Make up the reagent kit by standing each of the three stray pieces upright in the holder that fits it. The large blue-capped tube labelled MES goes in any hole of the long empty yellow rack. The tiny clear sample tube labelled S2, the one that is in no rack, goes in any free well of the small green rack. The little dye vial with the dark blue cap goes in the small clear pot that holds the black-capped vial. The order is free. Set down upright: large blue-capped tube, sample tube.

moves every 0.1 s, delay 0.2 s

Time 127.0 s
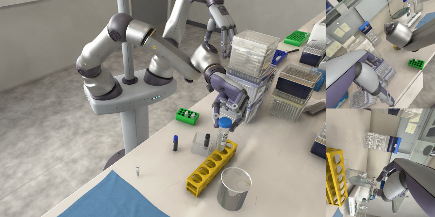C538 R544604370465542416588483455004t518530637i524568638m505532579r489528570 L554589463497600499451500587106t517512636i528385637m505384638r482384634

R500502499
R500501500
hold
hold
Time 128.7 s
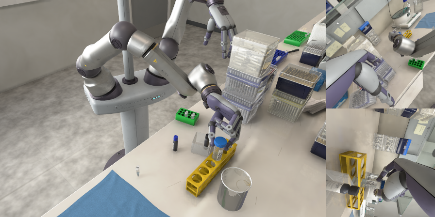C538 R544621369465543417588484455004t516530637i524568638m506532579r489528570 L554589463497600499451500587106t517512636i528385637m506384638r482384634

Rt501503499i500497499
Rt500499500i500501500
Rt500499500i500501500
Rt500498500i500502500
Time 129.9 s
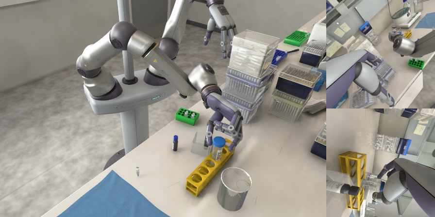C538 R544621369465543417588484455021t516521637i525581638m505534589r489529582 L554589463497600499451500587106t517512636i528385637m506384638r482384634

R502496505
R505492511
R508487517m500500501
R509485520
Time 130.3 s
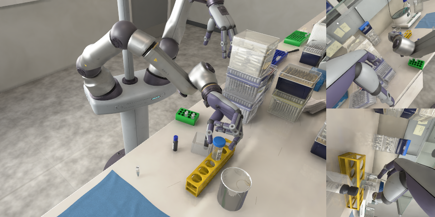C538 R544620371465543417588484455022t517520637i525581638m505536598r489530588 L554589463497600499451500587106t517512636i528385637m506384638r482384634

R507487517
R505491513
R503496507
hold
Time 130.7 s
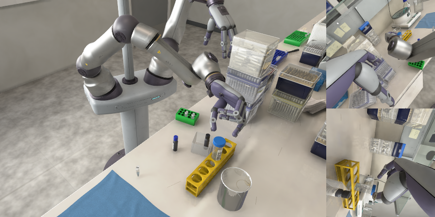C538 R547615378465543417588484455022t517520637i525581638m505536598r489530588 L554589463497600499451500587106t517512636i528385637m506384638r482384634

hold
hold
R494502503501501499500t500499500i500502500 L503495504498499500500
R488503508 L505489508496498500500
R480505513502501497500 L506484512494498501500
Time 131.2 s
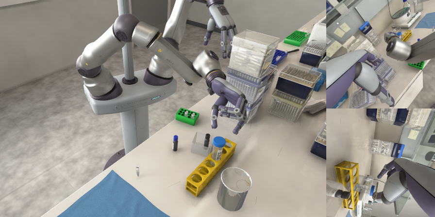C538 R548614380465543417588484455022t517520637i525581638m505536598r489530588 L554589463497600499451500587106t517512636i528385637m505384638r482384634

R473507517503501496500t500499500 L507482514494498501500
R466509522504502495500 L506485512495498501500
R462511525505502495500 L504490507497499500500
R461511525505502495500 L502494504498500500500
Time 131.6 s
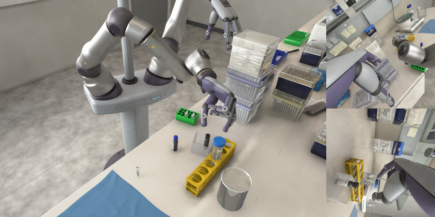C538 R541616384466546418587482454024t516519637i525583638m505536598r489530588 L556584467496600492448505586106t517512636i528385637m505384638r482384634

R462510522505502495500 L500497502499500500500
R469512513504502496500 L500499501
R477512503503502498500
R487510496
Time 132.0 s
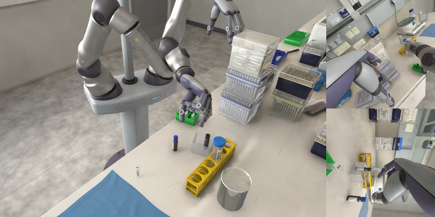C538 R525621395468554422584479451024t516519637i525583638m505536598r489530588 L558580470496599487447509585106t517512636i528385637m505384638r482384634

R494507493
R498505495
R499502497
hold
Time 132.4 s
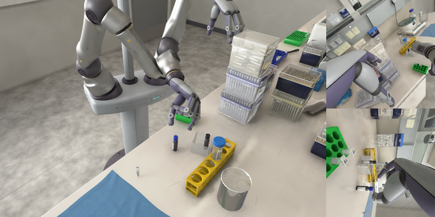C538 R516626395468557424583478449024t516519637i525583638m506536598r489530588 L558580470496599487447509584106t517512636i528385637m505384638r482384634

hold
hold
R497504495t500506500i499495500
R495507490500500499500
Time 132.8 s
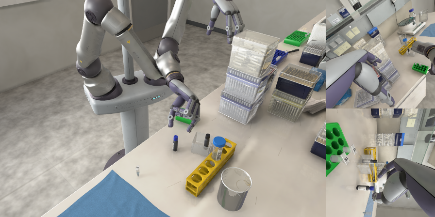C538 R516626395468557424583478448024t516519637i525583638m505536598r489530588 L558580470496599487447509584106t517512636i528385637m505384638r482384634

R494509488i499495500
R495509488t500505500i499495500
R496509489t500504500i500495500
R496507492t500505500i500495500
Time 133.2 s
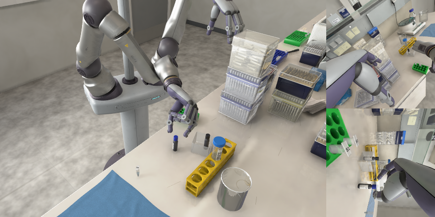C538 R514629390469557424583477448016t517524637i525578638m506536598r489530588 L558580470496599487447509584106t517512636i528385637m506384638r482384634

R498503496t500505500i500494500
R499501498t500505500i500495500
Rt500505500i500494500
Rt500505500i500494500
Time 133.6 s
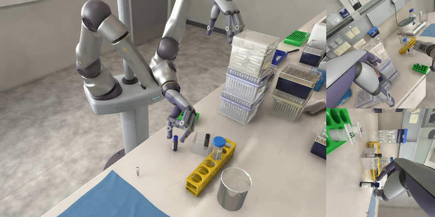C538 R513632387469557424583477448007t517530637i524571638m506536598r489530588 L558580470496599487447509584106t517512636i528385637m506384638r482384634

Rt500505500i500494500
Rt500505500i500494500
Rt500506500i500494500
Rt500502499i500498499
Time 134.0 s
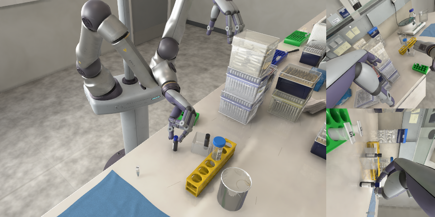C538 R513632387469557424583477448000t517535637i524564638m505536598r489530588 L558580470496599487447509584106t517512636i528385637m505384638r482384634

Rt500506498i500495498m500500498r500500499
Rt500510496i499491496m500498495r500499495
Rt501512496i499489496m500498495
R500495500m500498495r500499495
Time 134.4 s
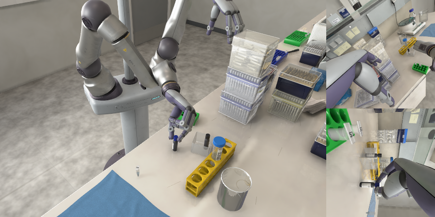C538 R513632387469557424583477448000t517536637i523562638m505536598r489530587 L558580470496599487447509584106t517512636i528385637m506384638r482384634

R500488500i499489496m500498495r500499495
R499480501m500498495r500499495
R499473503m500498495r500499495
R508472502m500498495r500499495
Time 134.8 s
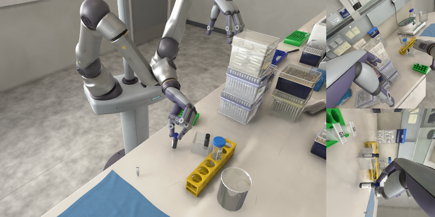C538 R513628387469557424583477448000t516538636i523562638m506535594r489529581 L558580470496599487447509585106t517512636i528385637m505384638r482384634

R523477500m500498495r500499495
R534485496m500498495r500500495
R539491494
R537496494499499500500m500499495r500500497
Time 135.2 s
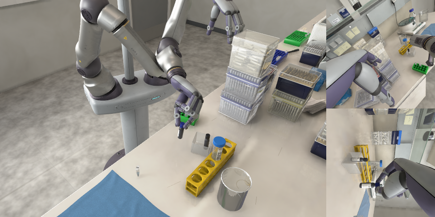C538 R519618388469558425583477448000t516538636i523561638m506533590r489528574 L558580470496599487447509584106t517512636i528385637m506384638r482384634

R530498495
R519502497m500499495
R507506499m500499495
R501506499
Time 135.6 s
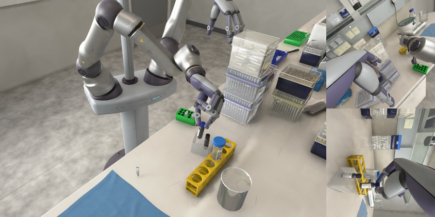C538 R534616385469557424583477449000t516538636i523562638m506532585r489528571 L558580470496599487447509584106t517512636i528385637m505384638r482384634

R500504499m500500496
R500502500
hold
hold
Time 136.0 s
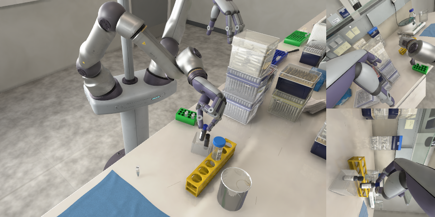C538 R535618385469557424583477449000t516538636i523562638m506532581r489528571 L558580470496599487447509584106t517512636i528385637m506384638r482384634

R499502500499500498500
R498504501498500496500
R498508501499500496500
R499512500499500497500
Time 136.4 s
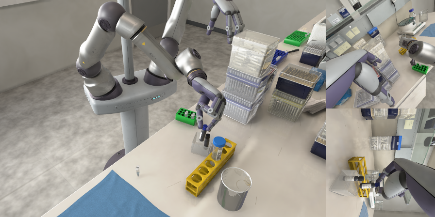C538 R534619385470557423583475449000t516538636i523562638m506532580r489528571 L558580470496599487447509584106t517512636i528385637m506384638r482384634

R499518500t503510498m500500498
R500521500
R500518500
R500514500
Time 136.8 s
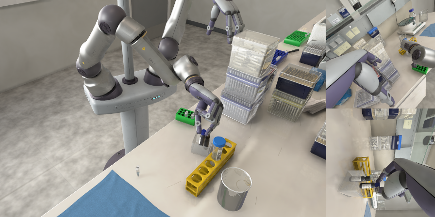C538 R534624385473557423582471450000t516538636i523562638m506532580r489528571 L558580470496599487447509584106t517512636i528385637m506384638r482384634

R500510500
R500507500
hold
hold
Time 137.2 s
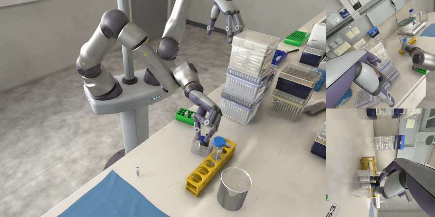C538 R534630385472557422581471450000t516537637i523561638m505532579r489528571 L558580470496599487447509584106t517512636i528385637m506384638r482384634

hold
Rt502506499i500494498
Rt499500500i500499500m500500501
Rt500499500i500501500m500500501
Rt500499500i500502500m500500499
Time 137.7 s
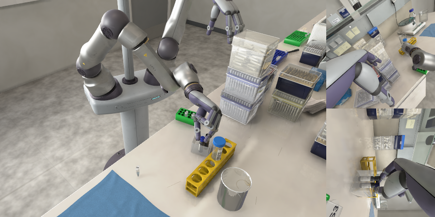C538 R534631385472557422581471450000t516537637i523562638m505532579r489528571 L558580470496599487447509584106t517512636i528385637m505384638r482384634

Rt500498500i500502500m500500499
Rt500497500i500503500
Rt500493500i501510500m500500506r500501507
Rt501493499i501513499m500502513r500501510
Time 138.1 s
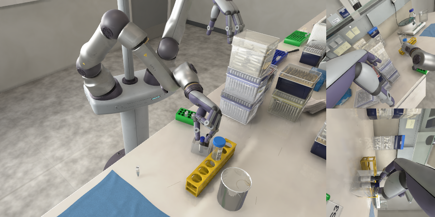C538 R534631385473557422581471450000t516535637i524564638m506532579r489528571 L558580470496599487447509584106t517512636i528385637m506384638r482384634

Ri501512499m500502513r500501510
Rm500503512r500502510
R500500500i500499500m500502508r500502508
Rm500502505
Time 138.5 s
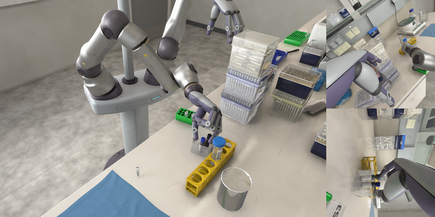C538 R534631385472557423582471450012t516528636i525578638m506534592r489529581 L558580470496599487447509584106t517512636i528385637m505384638r482384634

Ri500496501
Rm500501501
Ri500499500r500500501
hold
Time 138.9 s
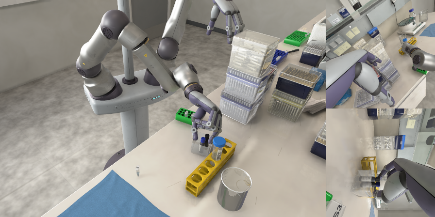C538 R534631385472557423582471450012t517527636i525575638m506536598r489530587 L558580470496599487447509584106t517512636i528385637m505384638r482384634

R501498502
R502494506
R503489510
R505487512
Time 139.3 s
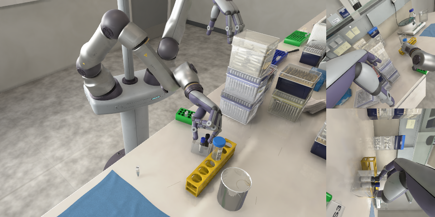C538 R534631386472557423582471450012t516527636i525575638m506536598r489530588 L558580470496599487447509585106t517512636i528385637m506384638r482384634

R505487512
R504489510
R502493507
hold
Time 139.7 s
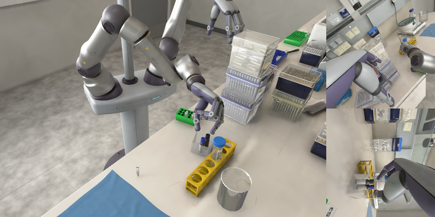C538 R536625391472557423582471450012t516527636i525575638m506536598r489530588 L558580470496599487447509584106t517512636i528385637m505384638r482384634

hold
hold
R493500496t500493500i501507500
R485500491502500500500
R475501487503500500500
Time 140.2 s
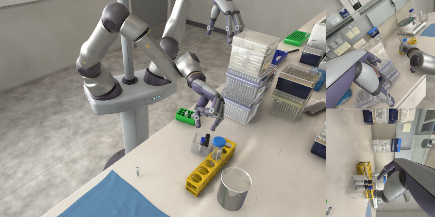C538 R537624392472557423582471450012t516527636i525575638m506536598r489530588 L558580470496599487447509585106t517512636i528385637m506384638r482384634

R467502484504500500500
R458502481505500500500
R454502479505500500500
R452502478506501500500
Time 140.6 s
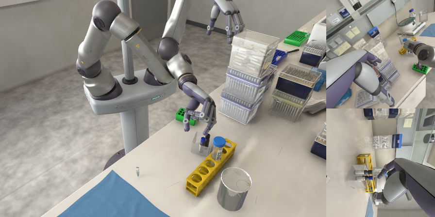C538 R526625387472560425582473449022t516521636i525581638m505536598r489530588 L558580470496599487447509585106t517512636i528385637m506384638r482384634

R451502478506501499500
R452502478506500499500
R453503478506500500500
R461506480504500500500
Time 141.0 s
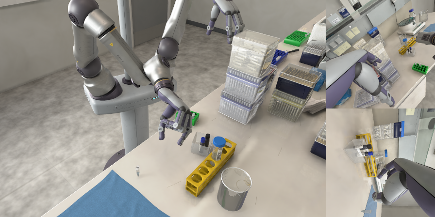C538 R508626379472565429581477447022t516520636i525582638m506536598r489530588 L558580470496599487447509585106t517512636i528385637m506384638r482384634

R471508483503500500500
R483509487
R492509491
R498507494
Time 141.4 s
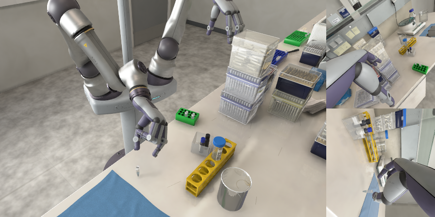C538 R488629369473570434581480445022t516520636i525582638m506536598r489530588 L558580470496599487447509585106t517512636i528385637m505384638r482384634

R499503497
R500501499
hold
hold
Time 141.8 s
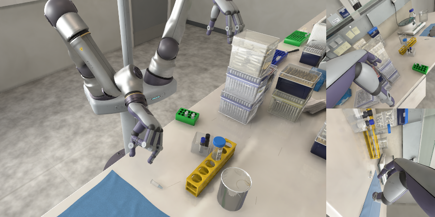C538 R486631366473571435581481445022t516520636i525582638m505536598r489530588 L558580470496599487447509584106t517512636i528385637m505384638r482384634

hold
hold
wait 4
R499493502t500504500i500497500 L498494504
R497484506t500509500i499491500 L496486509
